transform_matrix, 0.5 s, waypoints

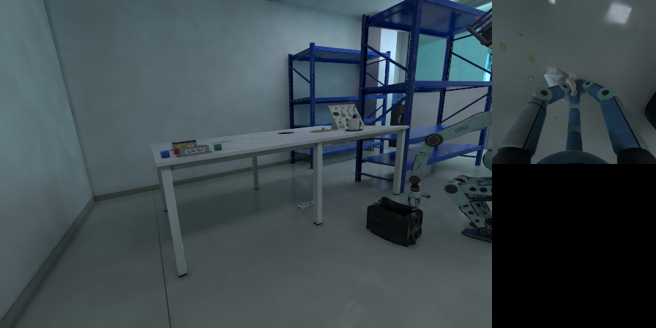R 383 78 89, -7 2 -100, 39 92 -1, 3, tips 0 -8 149, 8 6 148, -8 6 148. Base. Camera -283 2129 947, 84 -50 -22, -52 -85 -7
matrix: -0.918 0.390 -0.071 0.383 0.390 0.921 0.021 0.078 0.074 -0.008 -0.997 0.089; gripper: 0.003; thumb: 0.000 -0.008 0.149; index: 0.008 0.006 0.148; middle: -0.008 0.006 0.148
base: 0.000 0.000 0.000

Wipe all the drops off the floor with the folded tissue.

matrix: -0.908 0.410 0.088 0.395 0.415 0.909 0.036 0.064 -0.065 0.069 -0.995 0.029; gripper: 0.000; thumb: 0.000 0.004 0.143; index: -0.004 -0.003 0.141; middle: 0.005 -0.003 0.140
